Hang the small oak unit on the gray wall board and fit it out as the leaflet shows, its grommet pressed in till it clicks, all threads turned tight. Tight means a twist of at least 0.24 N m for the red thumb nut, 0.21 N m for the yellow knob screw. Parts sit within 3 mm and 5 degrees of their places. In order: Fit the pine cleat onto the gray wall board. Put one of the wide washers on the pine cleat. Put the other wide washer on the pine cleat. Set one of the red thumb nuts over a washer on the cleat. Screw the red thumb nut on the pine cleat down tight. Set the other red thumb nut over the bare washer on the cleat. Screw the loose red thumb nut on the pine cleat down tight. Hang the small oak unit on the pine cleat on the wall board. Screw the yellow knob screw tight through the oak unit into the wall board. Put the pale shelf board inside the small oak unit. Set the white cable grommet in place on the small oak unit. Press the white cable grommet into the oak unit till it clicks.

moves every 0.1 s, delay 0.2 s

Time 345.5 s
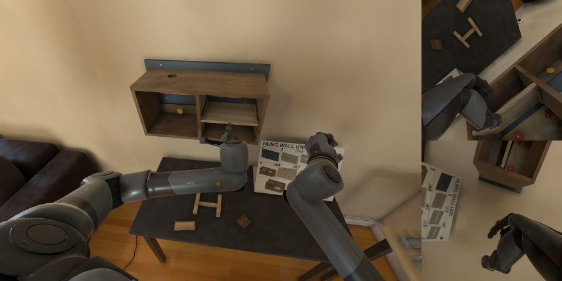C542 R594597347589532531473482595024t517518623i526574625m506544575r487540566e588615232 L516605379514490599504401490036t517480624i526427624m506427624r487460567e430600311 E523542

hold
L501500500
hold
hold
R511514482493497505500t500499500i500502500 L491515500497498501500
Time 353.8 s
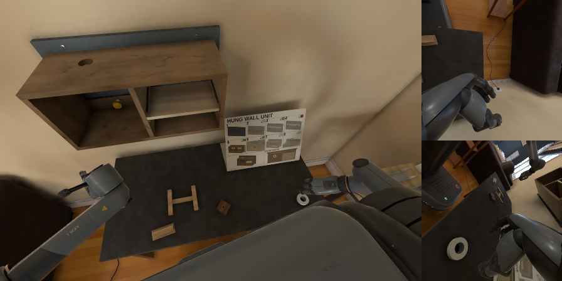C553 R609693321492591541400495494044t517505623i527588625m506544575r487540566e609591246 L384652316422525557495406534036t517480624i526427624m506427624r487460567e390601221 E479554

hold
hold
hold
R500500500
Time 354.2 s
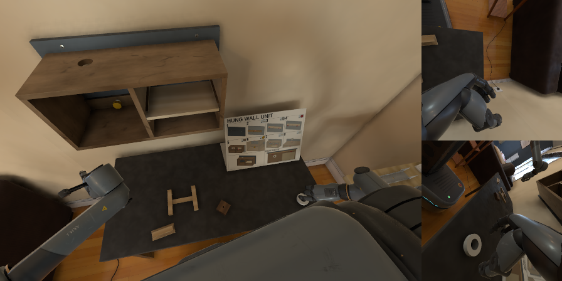C554 R611698319492591542400494493044t517505623i527588625m506544575r487540566e607595248 L384652316421525557495406534036t517480624i526427624m506427624r487460567e391601221 E479554

hold
hold
R499500501
hold
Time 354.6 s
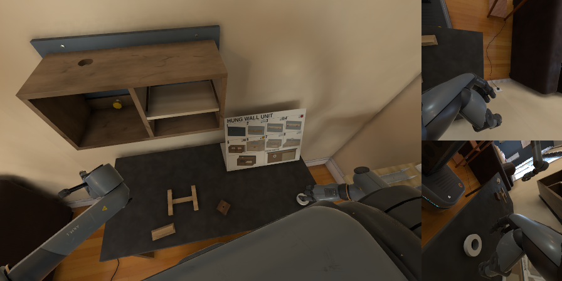C554 R611698319492591541400495493044t517505623i527588625m506544575r487540566e607595248 L384652316421525557495406534036t517480624i526427624m506427624r487460567e390601221 E479554

R500500500
hold
hold
hold
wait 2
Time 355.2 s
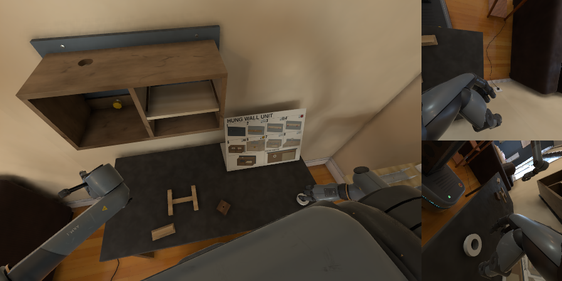C554 R611698319492591542400495493044t517505623i527588625m506544575r487540566e607595249 L384652316421525557495406534036t517480624i526427624m506427624r487460567e391601221 E479554

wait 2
R497510499
R494520497500500501500
R495521497e492511512
R497518498e493508513
R500515500
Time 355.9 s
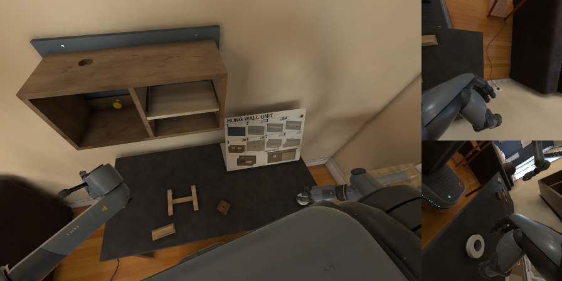C554 R609704319491591542400494493044t517505623i527588625m506544575r487540566e604599252 L384652316421525557495406534036t517480624i526427624m506427624r487460567e391601221 E479554

R500513500
R499508500
hold
hold
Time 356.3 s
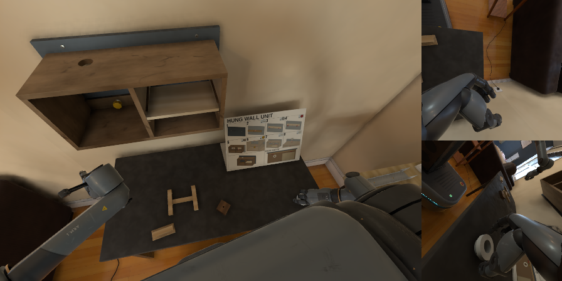C554 R609710319491590542400493493044t517505623i527588625m506544575r487540566e601602257 L384652316421525557495406534036t517480624i526427624m506427624r487460567e391601221 E479554

hold
hold
hold
R501499499
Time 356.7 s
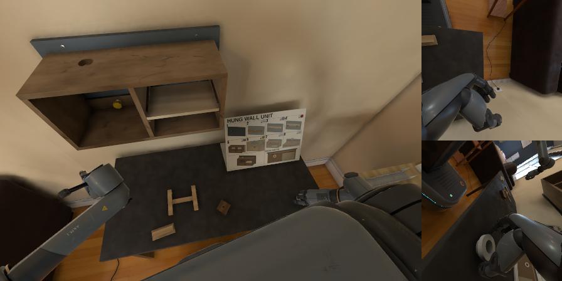C554 R608710319491591542400494493044t517505623i527588625m506544575r487540566e601602257 L384652316421525557495406534036t517480624i526427624m506427624r487460567e391601221 E479554

hold
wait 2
Rt500506500i499495500
hold
Ri499495500
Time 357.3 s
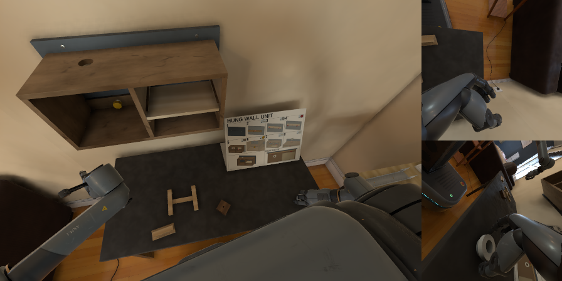C554 R609710318492591542400494493044t517505623i527588625m506544575r487540566e601602257 L384652316421525557495406534036t517480624i526427624m506427624r487460567e391601221 E479554

Rt500504500i499495500
Rt500503500i499495500
Ri499495500
Rt500503500i499495500
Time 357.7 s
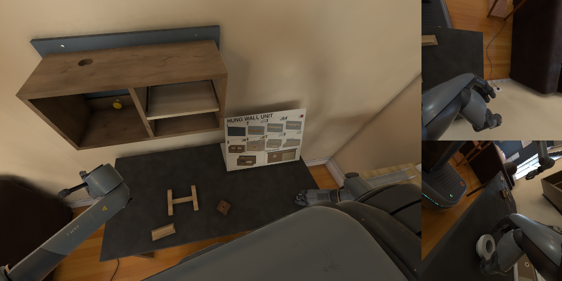C554 R609710318492591542400494493034t517511623i527581625m506544575r487540566e601602257 L384652316421525557495406534036t517480624i526427624m506427624r487460567e391601221 E479554

Rt500503500i500499500
Ri500496499
Rt501511499i499489498m500500497r500501498
Rt502518498i499481496r500500497
Rt502519498m500500497
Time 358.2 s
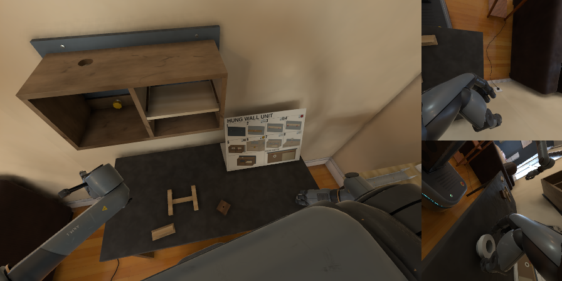C554 R609710318491591542400494493031t516513623i526578625m506544575r487540566e601602257 L384652316421525557495406534036t517480624i526427624m506427624r487460567e391601221 E479554

Rt502521497i498480496m500500497r500500497
Rm500500497r500500497
R500497500m500500497
R500493500t504520497m500500497r500500497
